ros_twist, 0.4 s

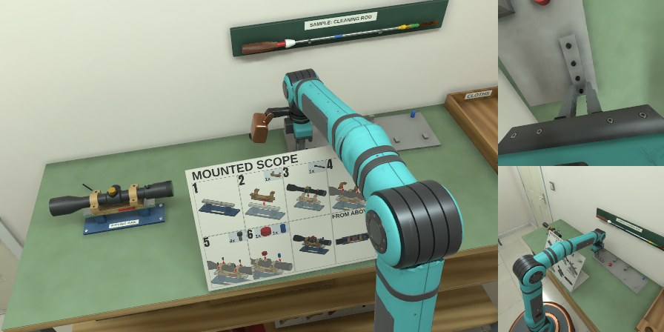R 737 51 887, 0 0 -100, -100 4 0, 17. Base. Camera -147 281 1757, 70 -6 -72, -15 -99 -7

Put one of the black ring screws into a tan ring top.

twist: {linear: {x: 0.002, y: 0.001, z: 0.010}, angular: {x: 0.00, y: 0.00, z: 0.00}}
gripper: {position: 0.000}
cmd_vel: {linear: {x: 0.000, y: 0.000}, angular: {z: 0.000}}
